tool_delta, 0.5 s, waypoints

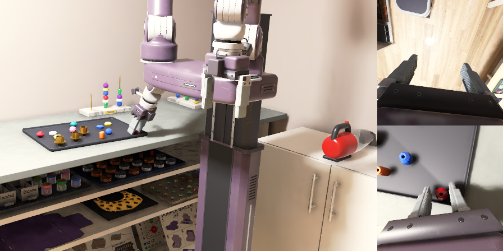R -193 505 1739, -39 89 23, 53 1 85, 39. L 93 226 998, 0 100 0, 69 0 -73, 94. Base. Camera 534, 1 26 96, 100 -5 0

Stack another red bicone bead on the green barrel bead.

R502500497500500500480 L500500500 B500500500
